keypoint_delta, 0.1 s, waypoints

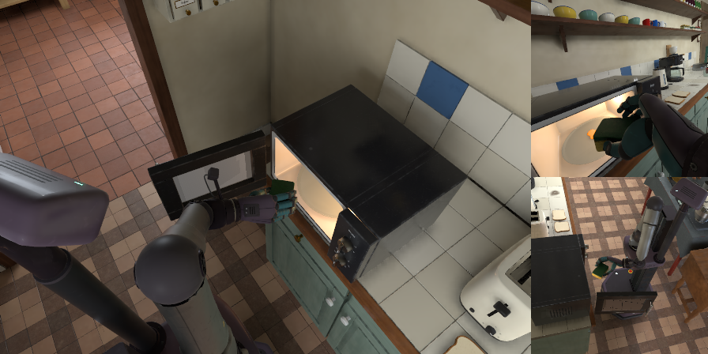R 24 819 542, 52 54 66, 85 -36 -38, 59, tips 20 11 125, 21 87 126, 4 83 125, -13 84 122, -28 90 109. Camera 1042, -1 81 59, 100 2 0

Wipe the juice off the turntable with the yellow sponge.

R500544500503499499496502502t499503500i500500500m500500500r500498500l500502499
